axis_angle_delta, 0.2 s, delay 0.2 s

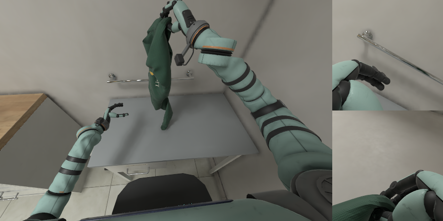R 523 -50 793, 82 47 -34, 29 17 94, 2, tips 17 34 103, 22 48 105, 4 48 105. L 494 183 422, 45 -85 -25, -88 -47 0, 70, tips 13 2 104, 18 -80 106, 3 -81 105. Base. Head -6 49. Camera 84 -7 881, 64 -7 -77, -10 -99 0

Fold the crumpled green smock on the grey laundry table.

right position: 0.4 -0.1 0.3; rotation: -0.01 0.02 1.00 9.3; gripper: 0.0; thumb: 0.0 2.1 -1.0; index: -0.6 -1.7 -0.8; middle: 0.0 -1.0 -0.5
left position: 0.0 -0.1 0.0; thumb: 0.0 0.0 0.0; index: 0.0 0.0 0.0; middle: 0.0 0.0 0.0
base: 0.0 0.0 0.0
head: 0.1 0.0
